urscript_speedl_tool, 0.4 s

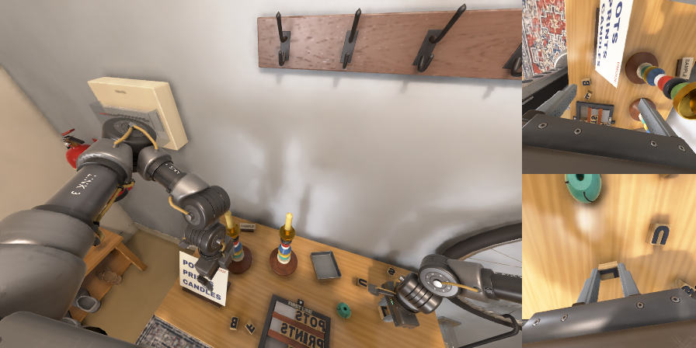R 415 776 153, 0 100 0, 11 0 99, 33. L -140 595 230, 0 100 0, 44 0 90, 110. Base. Camera 826, -2 66 75, 100 2 0

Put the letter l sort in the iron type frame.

speedl(in_tool([0.167, -0.055, -0.056, -0.02, 0.00, -1.22]), a=5) # right
rq_move(255) # right
speedl(in_tool([0.000, 0.000, 0.000, 0.00, 0.00, 0.00]), a=5) # left
rq_move(1) # left
set_base([0.000, 0.000, 0.000])
